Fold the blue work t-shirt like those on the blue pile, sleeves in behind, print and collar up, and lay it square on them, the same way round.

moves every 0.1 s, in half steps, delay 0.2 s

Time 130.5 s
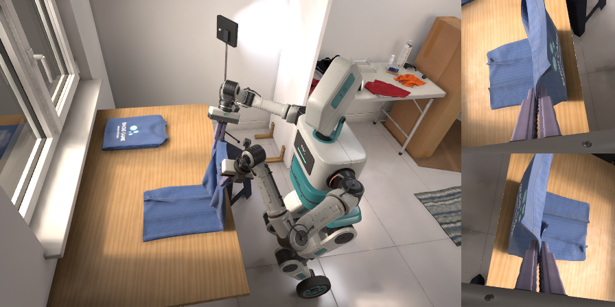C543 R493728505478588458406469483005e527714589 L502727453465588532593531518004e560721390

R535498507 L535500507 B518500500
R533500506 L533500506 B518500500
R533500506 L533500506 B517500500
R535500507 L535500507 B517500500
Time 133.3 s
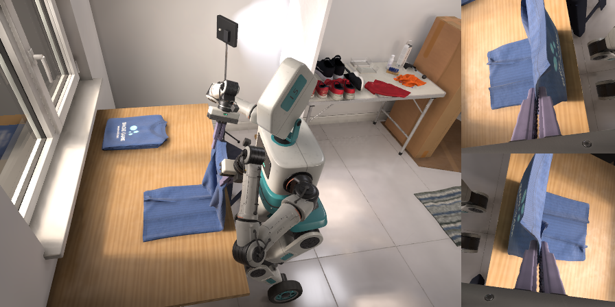C543 R493728504479588458406469483005e490711592 L502728453465588532594531518004e523719376

R511500501 L510500503 B505500500
R508500502 L508500502 B504500500
R506500501 L506500501 B503500500
R504500500 L504500500 B503500501
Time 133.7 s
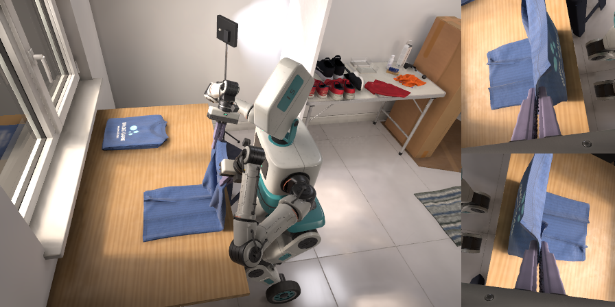C543 R493728504479588458406469483005e488711592 L502728453465588532594531518004e521718375

L503500499
R502500501 L503500499
hold
hold
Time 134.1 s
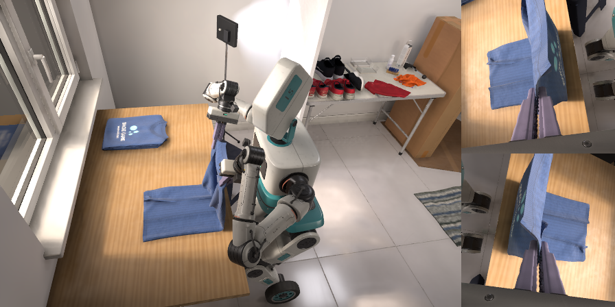C543 R493728504479588458406469483005e487711591 L502728453465588532594531518004e521718375

hold
hold
hold
hold
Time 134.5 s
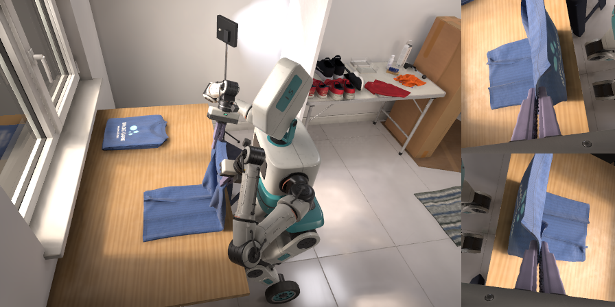C543 R493728504479588458406469483005e487711591 L502728453465588532594531518004e521718375

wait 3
R489502490501500498500e501490498 L489502490501500498500e515502488
R477502479500500496500e499488497 L476504481500500496500e531498476
R470504475501500494500e494494490 L468506474501500494500e535498473
R467506476501500494500 L466506475501500494500e530494477
R465508477500502496500 L463508476501502494500e529492479
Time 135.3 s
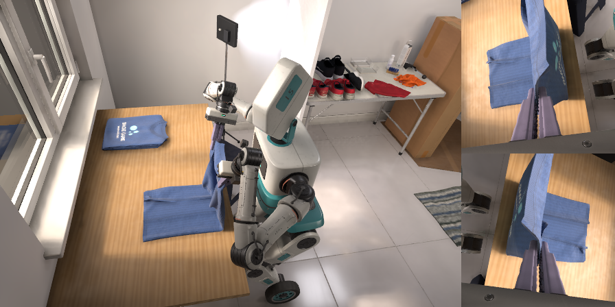C543 R489728501481589459406472483005e487709590 L499728450467589532594528518004e525718371

R461510480500502496500 L459510479501502494500e522494484
R457514482501500494500 L457514482501500494500e515496490
R456518486500500491500 L456516486501498494500e511492492
R452522488500502491500 L453520487501498494500
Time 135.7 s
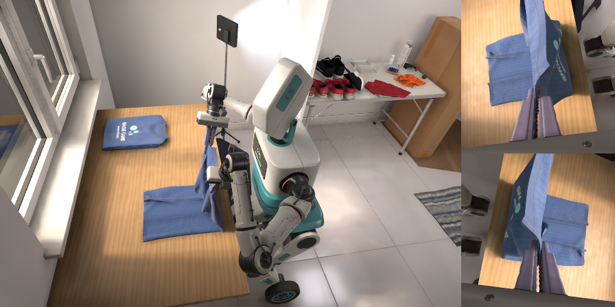C543 R480731496486590460404477482005e484711586 L489731445473590533596522517004e530716368

R452524488501502494500 L450524487501500494500
R449528489501500494500 L449530489502500492500
R449532489502500492500 L451530490502500492500
R450534492502500492500 L450532492501500494500
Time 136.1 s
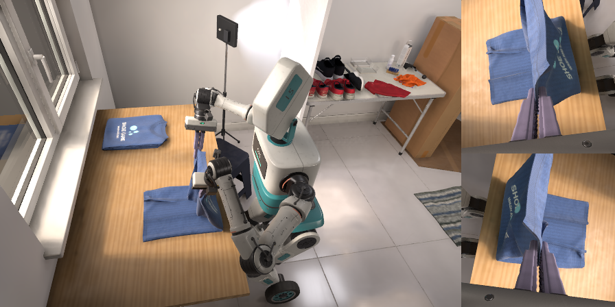C543 R470736494491591460403483483005e482715583 L479736442479591534597516517004e528718369

R451536495501500494500 L451536495501500494500
R450536496500500496500 L450540496501498494500
R451540499501502494500 L451540499501498494500
R451542499501502494500 L451542499501500494500
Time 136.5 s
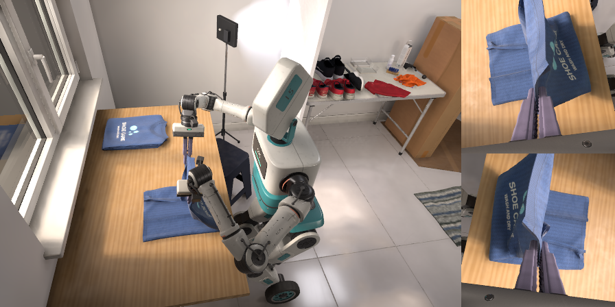C543 R460743492496592461402488482005e481720581 L469743441483592535598511517004e524722372

R453544500501500494500 L451542499501500494500
R454544501501500494500 L454544498501500494500
R455544499501500494500 L455544499500498496500
R456544497501500494500 L457544500501498494500
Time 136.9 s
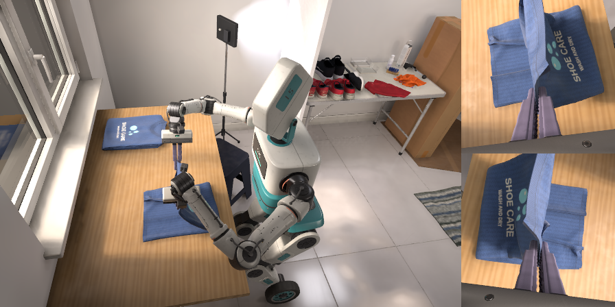C543 R448754492502592462402494482005e480724577 L457753441489593536598505517004e519725377

R458546498501502494500 L458546498501500494500
R459546501501502494500 L458546498501500494500
R460546499503500495500 L460546499501500494500
R462546498503500495500 L464544499501500494500
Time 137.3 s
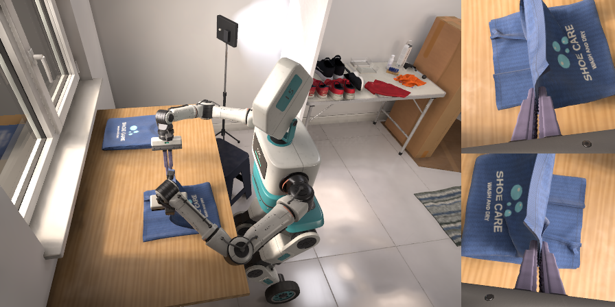C543 R440762492506592462402499482005e479727573 L449762440493593537598500517004e514728383

R466544500501500494500 L467546498
R468544501500500496500 L467544498500498496500
R470544498502502496500 L469544499
R471542499502502496500 L471542499502500496500
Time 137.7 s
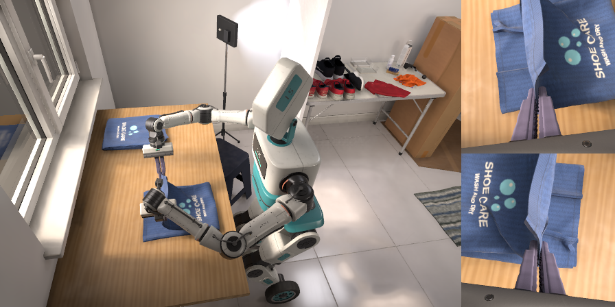C543 R432772492511592463402504482005e477730566 L441772440497593537598496517004e510730390

R474540498 L474542498
R476540499501500498500 L476540499499500497500
R478538500502500496500 L479538498499500497500
R480534499 L480534499
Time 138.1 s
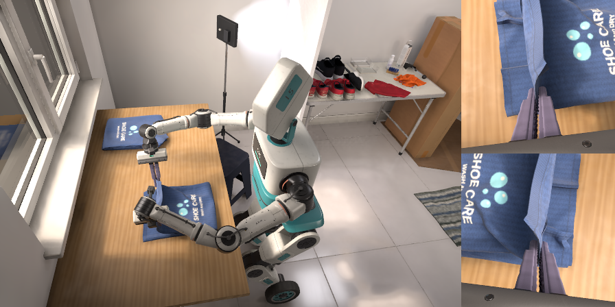C543 R426782492513592464402507483005e476732560 L435782440500592538598493517004e506732396

R485530499501500498500 L485530499501498498500
R491518500 L491518500
hold
R500500500
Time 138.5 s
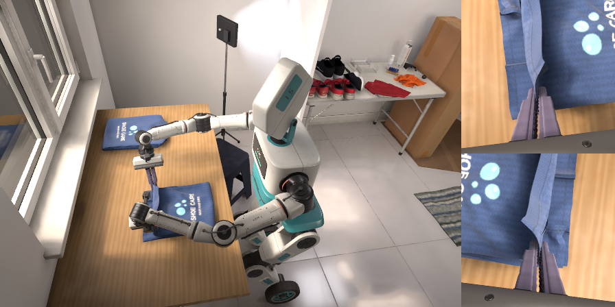C543 R422789492515592465402509482005e476733554 L431789440501592539598491518004e504733401

hold
hold
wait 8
R497500501499500502510 L498500499500502500510
R497498501499500502517 L496498498499502502517
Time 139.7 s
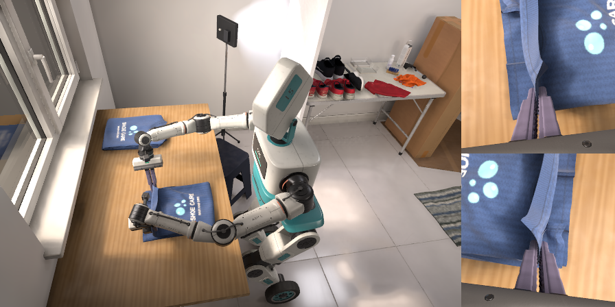C543 R422789491515592465402509483005e476733554 L431789440501592539598491518004e504733401

R496498500499500502500 L496496500
R494496499499500502527 L495496497499500502527
R492496498498500504500 L494496499498500504500
R492496498500500504509 L492496498498500504509
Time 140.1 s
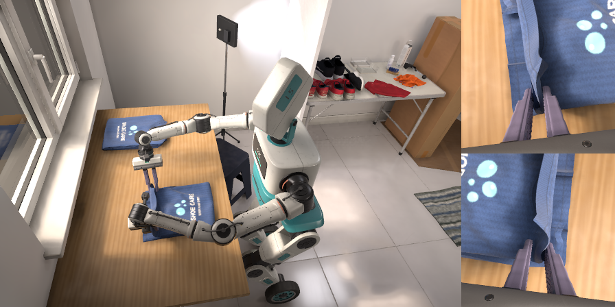C543 R421788492513592464402507482032e476733555 L430788440500592538598493517031e504733402

R490496497500500504500 L489496499499500506500
R486494497499500506503 L485494499499500506503
R480494496499500511500 L480494496497500510500
R473492495497500514500 L472492497497500514500e506492489
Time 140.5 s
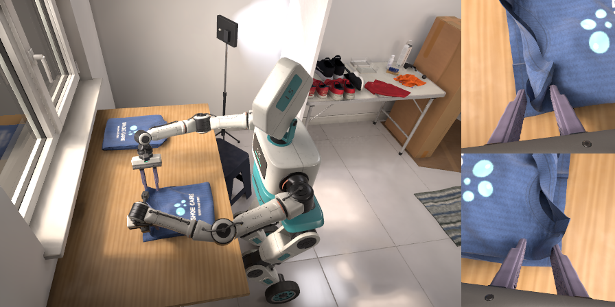C543 R418787491510593463402503482044e476732555 L428787439497593537598497517043e504732401

R467494494495500518500 L468496492498500517500
R463496494497500519500 L463496492498500517500
R461500493497500519500 L461498493497500519500
R460498490497500519500 L459498492497500519503
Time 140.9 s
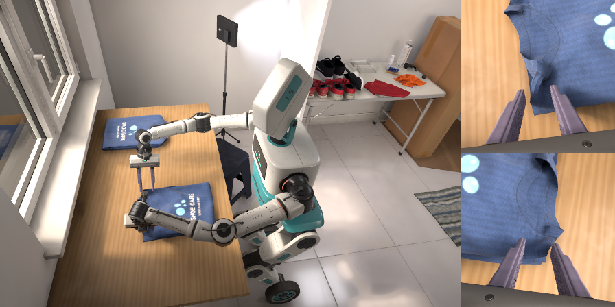C543 R412786490498592461402491482044e476732556 L421786438486593535598508517043e504731400

R459498492497500519500 L459498492497500519500
R461496493496500516500 L460496495497500519500
R467492494496502516500 L467492494496500516500
R475484496497502514505 L475486496497500514500
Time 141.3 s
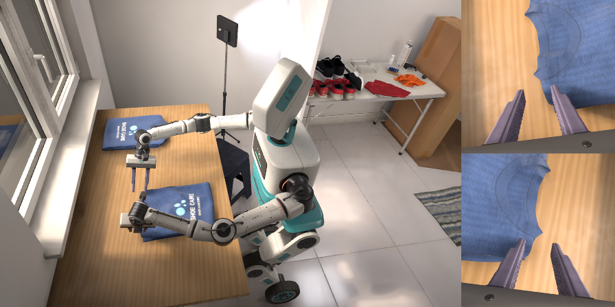C543 R403786488486590459404478482044e476733555 L412785436473590533596522516046e504731401

R491472500 L489472499
R504460500500500500508 L504460500500498500505
R512450502 L514450503500500496500
R519448503500500496504e496470512 L520448504501500494505
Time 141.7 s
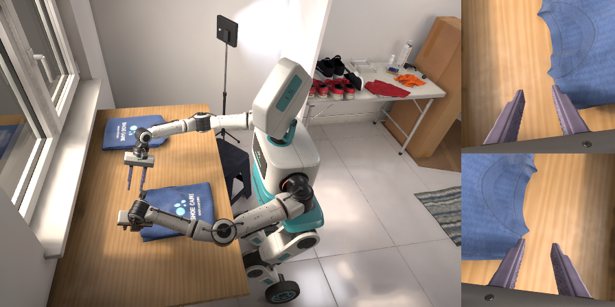C543 R400780488481589458405472484052e476731556 L409780436468589532595528516051e504730399

R529448506503500490500 L528448503502500492500
R535450507502500488504 L534448504503500490504
R540452505502498488500 L541450508502500488500
R541456508501498489500 L541456508502500488500
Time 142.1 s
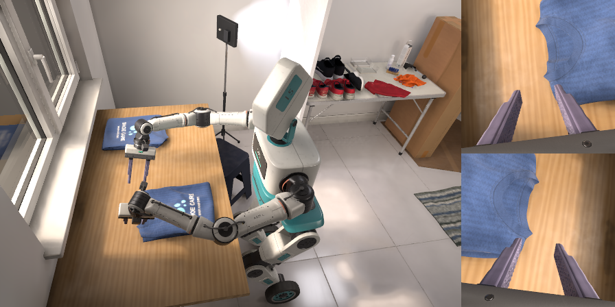C543 R406768489486590459404477483060e475725558 L415768437473590533596523517060e505725397

R527472505501500494500 L527474505
R508490502
L500500500
hold
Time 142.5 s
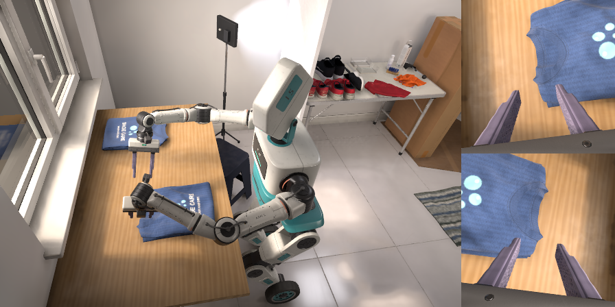C543 R412762490490591460403482483060e475723560 L421762438478592533597518517060e505723396

R502500501500498500505 L502500501500500500504e499492497
R505502498504492500500 L515502506497492496500
R508506493509486500509 L529504509497484494509
R510506489511482501500 L537506511496480491500
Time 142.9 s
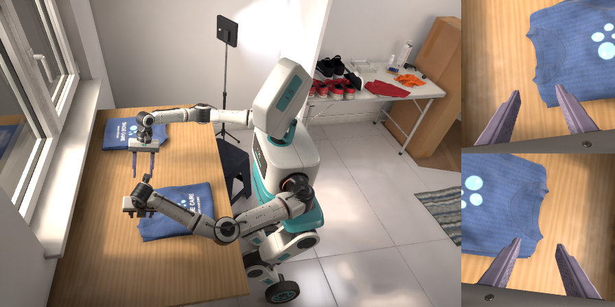C543 R412762490492592461404483480060e475722560 L422762438478592532597516519060e506722395

R512506490510482503515 L539506512494480490505
R513506493510480503500 L542506515494478490500
R514506491512478502506 L544506516494476490506
R515508490512476502500 L544508514495474488500
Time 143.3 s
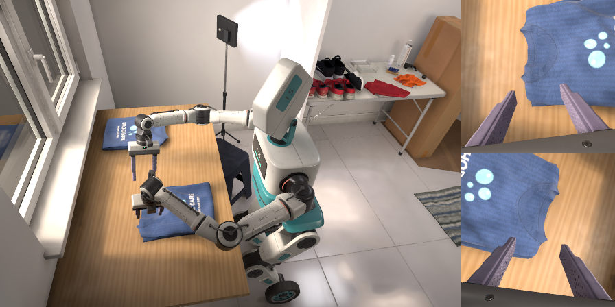C543 R415764488495594467408483465075e475721554 L431763441479595525593512534074e508723391

R515508490512476502506 L546510515493474487506
R514510491514476503500 L549510519493474487500
R516510490514474503507 L548510521493472487507
R517510489514472503500 L547510518494470486500e494494508
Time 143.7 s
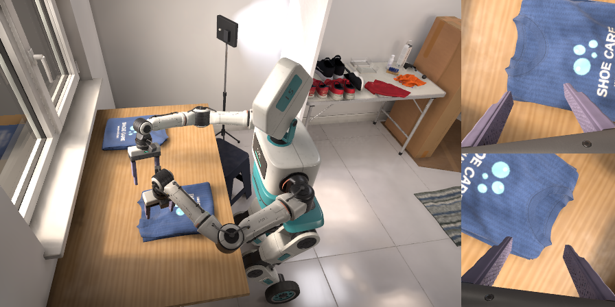C543 R418766486499597476416486448087e475719548 L441765445483597516586506551086e509724390

R515510490515472501507 L548510521494470486507e493492510
R515512488515472501500 L547510522492470485500
R515512488516472504507 L547510522492470485508
R517514489516472504500 L547512522491468486500e489488517
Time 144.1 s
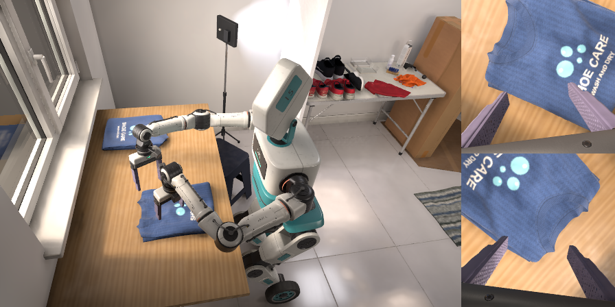C543 R422768483502599489431493428108e475717540 L453768450491599507570501571108e507723392

R515512488514470503504e507492474 L544514523491468486504e492480516
R516512486512470502500 L541514526495468488500e493478510
R518512482508470502503e505494487 L541514530499470493503e497480505
R521518482504470502500e499512493 L541516533499470497500e496490503
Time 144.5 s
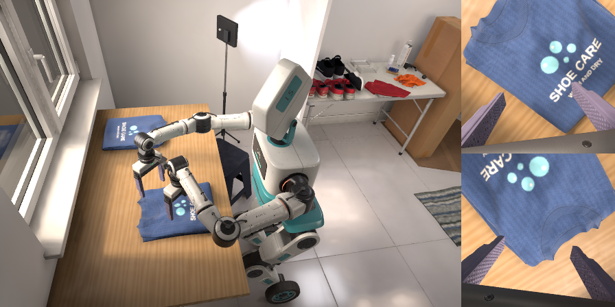C543 R425771480501600499447499415112e476716534 L461770454499600501553500585112e506720395

R520516479500470500503 L540514537501470498500
R523516478498472499500 L539516538501470498500
R524518476500472500503 L538520540501470498505
R523520478500472500500 L535518541500472500500
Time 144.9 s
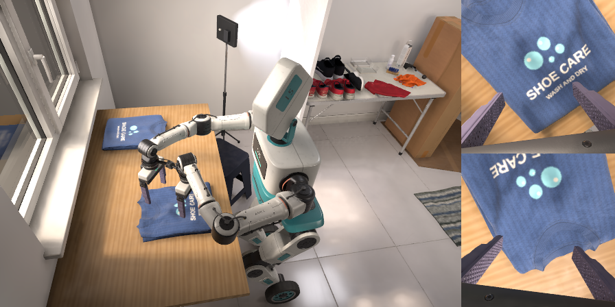C543 R429774476500600500467500405118e477718533 L470774462500600500533500595115e505719396

R521520477500470500500 L533520540500472500503
R519520481498470499500 L531520536500470500500
R518520482498472499505 L526520532500470500503
R514520487500474500500 L520520526501472498500
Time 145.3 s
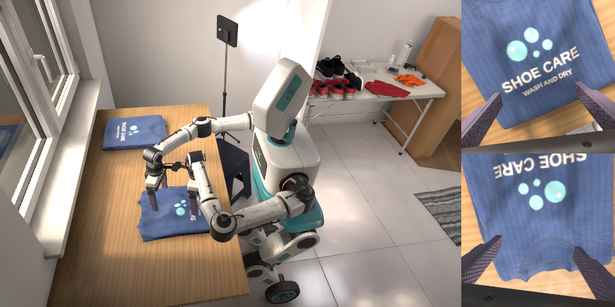C543 R434779471500600500490500401121e477721532 L477778470500600500511500599123e503722401

R511520488500472500500 L516522522503474499500
R506522492500474500500 L510522515502474501500
R505522496500478500500 L507520508500478500500
R503522499500488500500 L503520504500488500500
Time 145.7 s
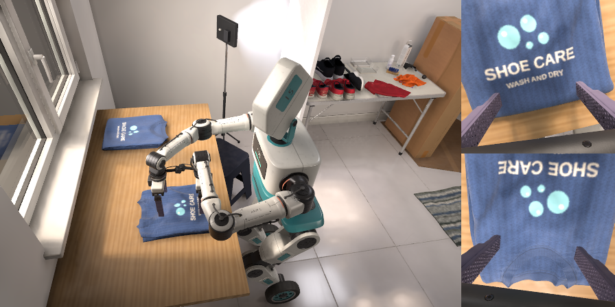C543 R437783468500600500510500401126e477724531 L481783475500600501490499599126e502725403

R501520498 L502522501
R500520500 L500522500
R500522500500500500500 L498520499500500500500
R499522502 L500520500
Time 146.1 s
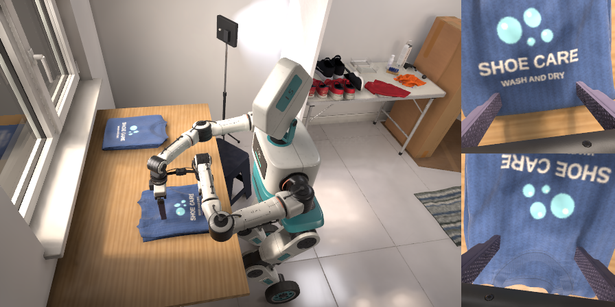C543 R437788468500600500516500401126e477726531 L481788475500600500485500599126e502727403

R500520500 L500522500
R500520500 L500520500
R500520500 L500518500
R500518500 L500518500
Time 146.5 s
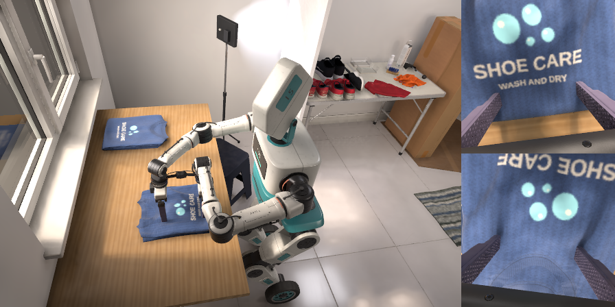C543 R437793468500600500516500401126e478729531 L481793475500600500484500599126e502730403

R500516500 L500516500
L500510500
R500508500 L500506500
hold
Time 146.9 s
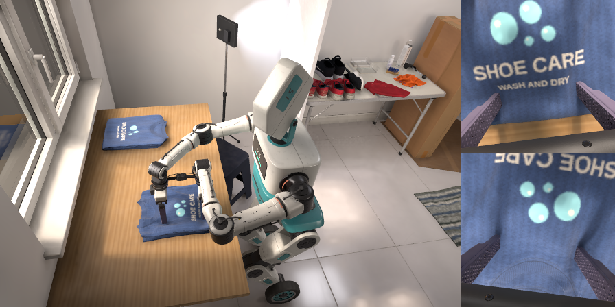C543 R437795468500600500516500401126e478730531 L481795475499600500484500599126e503731403

hold
R501506507501506498500 L501504498500506500500
R500506513501512498500e498498517 L503504495500512500500
R500508521500516500500 L504504493501514498500
R501506523502518501500 L505504491501518498500e504494488
R502506526503520499500 L506504489500520500500
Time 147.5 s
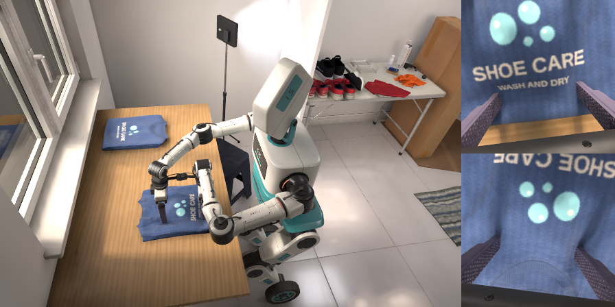C543 R437795469500600500510500401126e477730534 L482795475499600500490500599126e503731402

R503506529501522498500 L506504489500522500500
R504506531501524498500 L504504488500524500500
R506508532501526498500 L504504488500526500500
R507506533503528499500 L502504488500526500500
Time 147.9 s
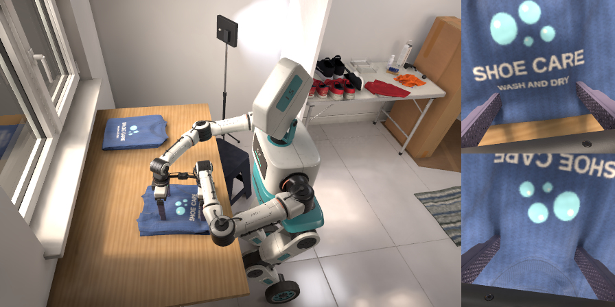C543 R438795474500600499496499400126e476731540 L483795473499600501505499600126e504730400

R507506533503528499500 L502504488499526497500
R508508531501526498500 L499504488499526497500
R510506532501526498500 L499504488500526500500
R512506533501526498500 L499504488500526500500
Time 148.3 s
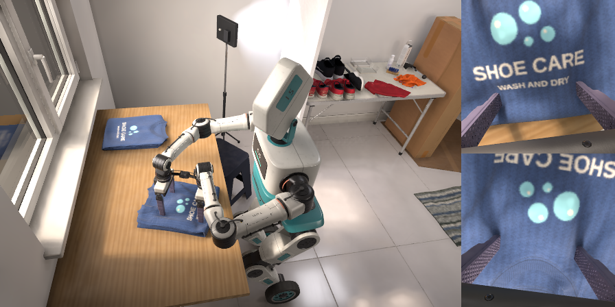C543 R439795481500600500477500403126e476732547 L483795471500600500523500597126e505730398

R513506532501526498500 L498504490500526500500
R512506529503526499500 L496504491500524500500
R512506529503524499500 L496504491500524500500
R511506526501522498500 L496504491501522498500
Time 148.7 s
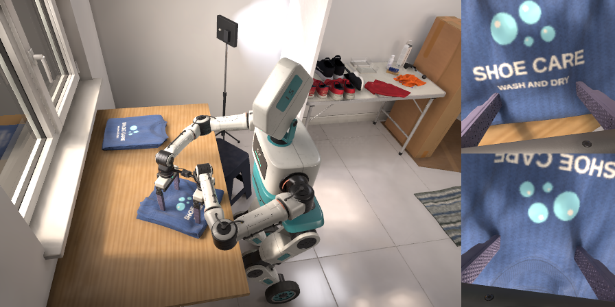C543 R442795487500600499459499409126e476734554 L483795469499600501541500591126e505729397

R510506523501520498500 L497504492499520497500
R510506519501518498500e502498522 L497504494498516499500
R510506516501514498500 L496504495500514500500
R507506513 L497504496500510500500
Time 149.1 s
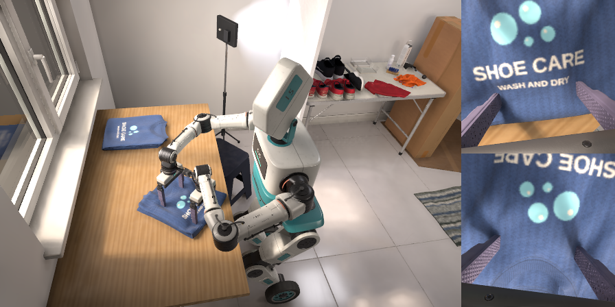C543 R444795491500600500446500416126e477734559 L482795467500600500554500584126e506729396

R503508506503504499500
hold
R501506503
hold
